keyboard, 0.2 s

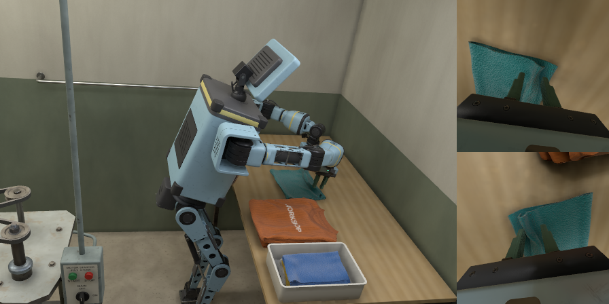R 577 1117 1803, -19 98 -4, -96 -19 -21, 32. L 538 1115 2012, -16 99 -3, 97 16 17, 34. Base. Camera 1981, 5 47 88, 99 -11 0

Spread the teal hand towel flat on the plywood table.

R> a1 r13 s1 e1 l2 z6 L> r14 q1 l2 z4
